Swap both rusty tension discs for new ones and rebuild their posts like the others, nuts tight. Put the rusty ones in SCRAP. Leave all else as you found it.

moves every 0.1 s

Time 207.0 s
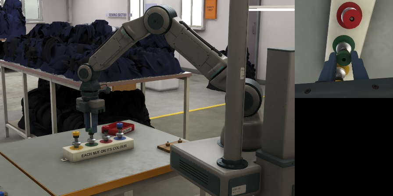C512 R447620639500600500579500439024e514512609

R501500500500559500500
R501500500501559500500
R501500500501556499500
R500500499500538500500
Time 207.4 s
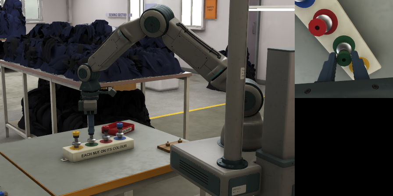C512 R447620639500600500504500400026e511513602

hold
R500500500500503500500
hold
hold
R501500500500500500535
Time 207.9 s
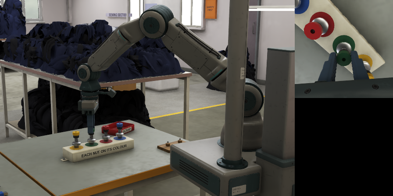C512 R447620639500600500498500400025e510513600

hold
hold
R500499500
R500495500
